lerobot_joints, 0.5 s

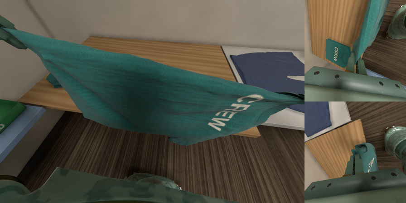R joints 133 76 -76 137 -118 130 112, 372 -299 285, 34 0 -94, -94 8 -34, 3. L joints 146 74 -80 128 -120 139 -85, 373 316 347, 38 0 -93, -93 0 -38, 6. Torso joints 223. Base. Head 9 54. Camera 189 11 446, 58 9 -81, 15 -99 0
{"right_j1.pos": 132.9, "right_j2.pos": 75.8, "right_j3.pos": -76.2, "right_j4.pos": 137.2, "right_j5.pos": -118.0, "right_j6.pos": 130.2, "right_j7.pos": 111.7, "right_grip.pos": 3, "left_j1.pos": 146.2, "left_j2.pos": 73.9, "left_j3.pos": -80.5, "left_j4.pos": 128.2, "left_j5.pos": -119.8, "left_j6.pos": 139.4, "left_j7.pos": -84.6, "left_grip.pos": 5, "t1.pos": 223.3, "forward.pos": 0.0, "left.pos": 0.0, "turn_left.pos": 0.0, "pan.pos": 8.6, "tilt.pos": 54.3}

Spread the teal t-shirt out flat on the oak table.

{"right_j1.pos": 127.1, "right_j2.pos": 72.6, "right_j3.pos": -78.1, "right_j4.pos": 132.3, "right_j5.pos": -124.7, "right_j6.pos": 121.9, "right_j7.pos": 112.7, "right_grip.pos": 2, "left_j1.pos": 138.3, "left_j2.pos": 69.9, "left_j3.pos": -81.6, "left_j4.pos": 121.9, "left_j5.pos": -124.4, "left_j6.pos": 127.4, "left_j7.pos": -82.0, "left_grip.pos": 3, "t1.pos": 223.3, "forward.pos": 0.1, "left.pos": 0.0, "turn_left.pos": 0.0, "pan.pos": 8.6, "tilt.pos": 54.3}
